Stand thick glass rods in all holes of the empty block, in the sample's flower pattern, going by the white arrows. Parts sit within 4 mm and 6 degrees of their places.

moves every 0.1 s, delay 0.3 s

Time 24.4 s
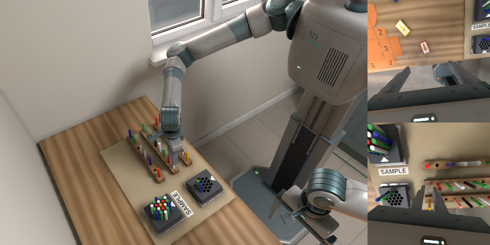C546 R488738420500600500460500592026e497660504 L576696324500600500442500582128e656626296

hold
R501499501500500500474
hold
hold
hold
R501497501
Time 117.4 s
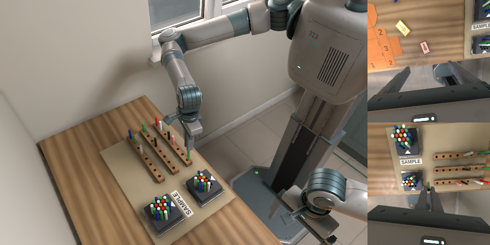C546 R506709413500600501461499592011e490642496 L576696324500600500442500582128e656626296

R529503474
R520505483
R511505491
hold
hold
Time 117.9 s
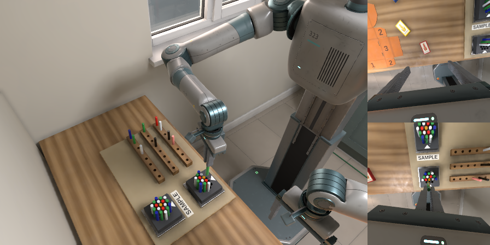C546 R524709396500600501461499592011e494646475 L576696324500600500442500582128e656626296

hold
hold
hold
hold
hold
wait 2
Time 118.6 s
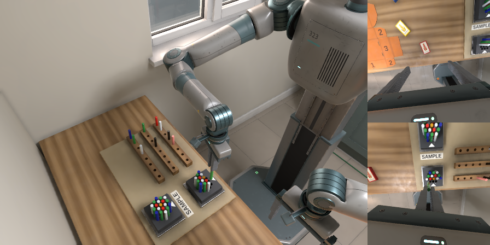C546 R526711393500600501461499592011e495647472 L576696324500600500442500582128e656626296

R500499502
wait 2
R500507502
R500516502
R500530502e505514502
R500538501e506517502
R500539501e507517502
R500534502
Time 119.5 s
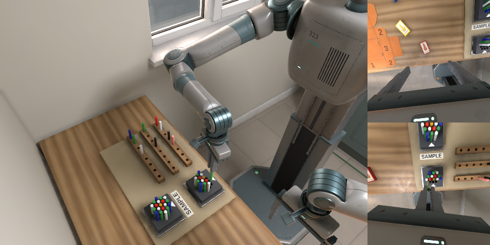C546 R526714393500600501460499592011e496648472 L576696324500600500442500582128e656626296

R500525502
R501520502
R500515501
R500513501
R501508501
